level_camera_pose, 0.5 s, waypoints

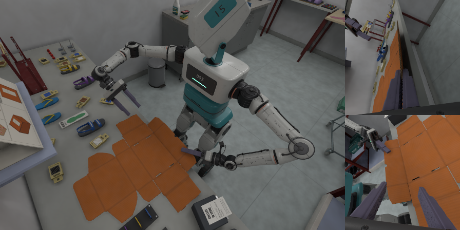R -178 739 658, 67 64 -38, -74 63 -24, 70. L 117 869 483, -88 27 40, 41 85 32, 3. Base. Camera 1730, 5 76 65, 100 -6 0
R455685415567564462426563476070 L529717371412527540541585532003 B500500500

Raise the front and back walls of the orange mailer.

R452691412580542457456590507070 L525712367425543550566552554000
